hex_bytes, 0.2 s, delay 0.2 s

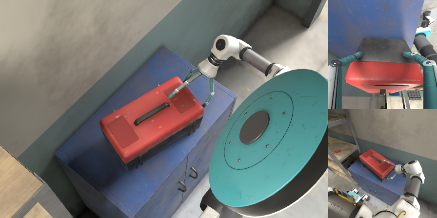R 97 1638 911, -51 77 -38, 22 -31 -92, 175, tips 0 -76 201, 68 39 200, -119 69 177. Base. Camera 2670, 0 89 46, 100 0 0

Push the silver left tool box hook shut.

7CB7ED8267EC80C7E70008007F37F9800800800800800800800800800
